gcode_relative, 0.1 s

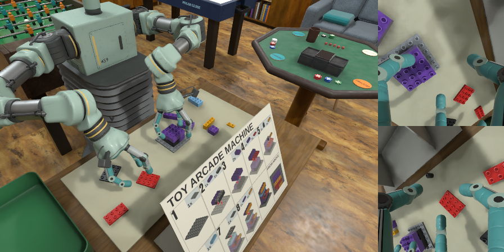R 624 -297 116, 53 24 -82, -74 -33 -58, 63, tips 0 -39 147, 34 20 147, -34 20 147. L 578 -90 96, 33 -4 -94, 94 4 33, 88, tips 0 52 146, 45 -26 147, -45 -26 146. Base. Camera 957 -500 656, -45 56 -69, 75 66 5

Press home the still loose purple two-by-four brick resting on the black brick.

T1 G91 G1 X0.0 Y0.0 Z0.0 A0.0 B0.0 C0.0 S63.3
T2 G91 G1 X1.6 Y-5.9 Z-1.5 A-0.4 B3.5 C0.0 S88.0
